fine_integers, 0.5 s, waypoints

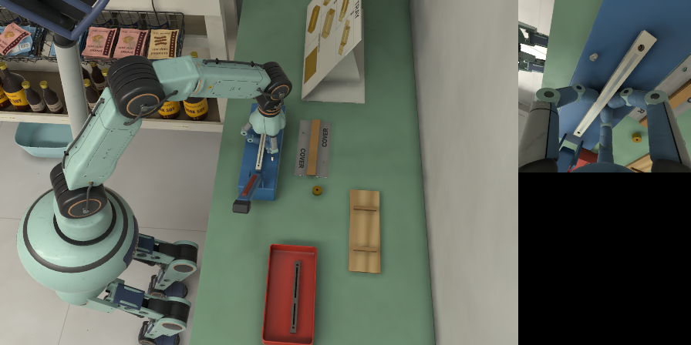R 410 222 63, -11 -3 -99, 99 -6 -11, 12, tips 0 -18 132, 8 8 129, -9 8 129. Base. Camera 512 -677 1334, -7 53 -84, 100 8 -4
41025,22191,6303,-22457,-21128,1579,1228,0,-1820,13169,827,815,12881,-939,840,12943,0,0,0

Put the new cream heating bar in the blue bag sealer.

41039,22603,6203,-22469,-21126,1579,3726,0,-2562,13261,2496,1354,13333,-2439,1287,13323,-4,8,1
